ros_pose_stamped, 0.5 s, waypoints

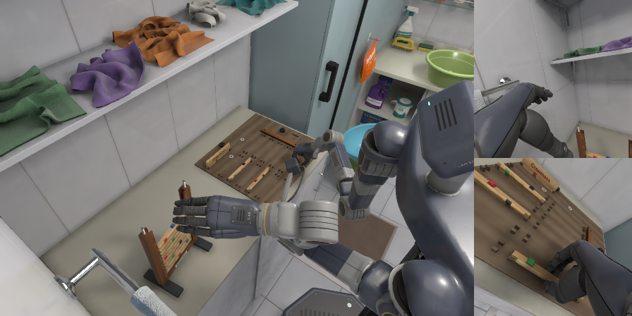R 266 -570 808, 0 0 -100, 89 -45 0, 10, tips 15 32 124, 24 56 126, 6 57 125, -10 40 60, -21 40 54. L 511 124 1321, 62 -33 -71, -78 -34 -52, 96, tips 15 12 123, 21 -106 124, 4 -106 125, -13 -107 122, -28 -104 102. Base. Camera 379 486 1852, 13 -70 -70, -98 -18 0
right_pose: {position: {x: 0.2663, y: -0.5697, z: 0.8077}, orientation: {x: -0.852, y: -0.523, z: -0.001, w: 0.002}}
right_gripper: {position: 0.0101}
right_thumb: {thumb_x: 0.0149, thumb_y: 0.0316, thumb_z: 0.1241}
right_index: {index_x: 0.0237, index_y: 0.0564, index_z: 0.1259}
right_middle: {middle_x: 0.0059, middle_y: 0.0569, middle_z: 0.1252}
right_ring: {ring_x: -0.0099, ring_y: 0.0399, ring_z: 0.0605}
right_little: {little_x: -0.0213, little_y: 0.0398, little_z: 0.0545}
left_pose: {position: {x: 0.5111, y: 0.1236, z: 1.3209}, orientation: {x: -0.729, y: 0.570, z: -0.374, w: 0.062}}
left_gripper: {position: 0.0960}
left_thumb: {thumb_x: 0.0151, thumb_y: 0.0120, thumb_z: 0.1231}
left_index: {index_x: 0.0211, index_y: -0.1057, index_z: 0.1242}
left_middle: {middle_x: 0.0040, middle_y: -0.1062, middle_z: 0.1253}
left_ring: {ring_x: -0.0125, ring_y: -0.1069, ring_z: 0.1215}
left_little: {little_x: -0.0281, little_y: -0.1044, little_z: 0.1022}
base: {forward: 0.0000, left: 0.0000, turn_left: 0.000}

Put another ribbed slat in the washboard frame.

right_pose: {position: {x: 0.2986, y: -0.5536, z: 0.8588}, orientation: {x: -0.850, y: -0.526, z: -0.001, w: 0.003}}
right_gripper: {position: 0.0000}
right_thumb: {thumb_x: 0.0159, thumb_y: 0.0427, thumb_z: 0.1205}
right_index: {index_x: 0.0221, index_y: 0.0485, index_z: 0.1239}
right_middle: {middle_x: 0.0063, middle_y: 0.0516, middle_z: 0.1228}
right_ring: {ring_x: -0.0098, ring_y: 0.0418, ring_z: 0.0562}
right_little: {little_x: -0.0215, little_y: 0.0413, little_z: 0.0508}
left_pose: {position: {x: 0.5108, y: 0.1235, z: 1.3210}, orientation: {x: -0.729, y: 0.569, z: -0.374, w: 0.062}}
